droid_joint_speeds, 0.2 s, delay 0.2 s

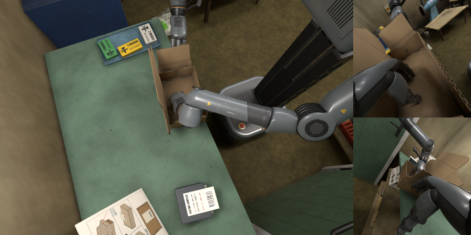R joints -2 42 -9 105 86 -62 -62, 481 -235 866, 12 25 -96, 38 88 28, 96, tips 18 -13 122, 29 106 123, 6 104 125, -18 107 121. L joints 42 23 -49 68 77 -60 -56, 575 15 819, 0 0 -100, -3 100 0, 50, tips 16 -14 124, 27 -80 125, 6 -79 125, -16 -81 121. Torso joints 743. Base. Camera 698 296 1657, -10 -28 -96, -93 36 -1

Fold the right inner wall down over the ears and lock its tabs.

[0.13, -0.02, 0.00, -0.06, 0.12, -0.10, -0.05, 0.12, 0.001, 0.049, 0.008, -0.004, -0.059, 0.005, 0.000, -0.039, 0.000, 0.004, -0.047, 0.000, 0.00, 0.00, 0.00, -0.01, 0.00, 0.00, 0.00, 0.65, 0.000, 0.000, 0.000, 0.000, 0.000, 0.000, 0.000, 0.000, 0.000, 0.000, 0.000, 0.000, 0.000, 0.000, 0.000, 0.00]
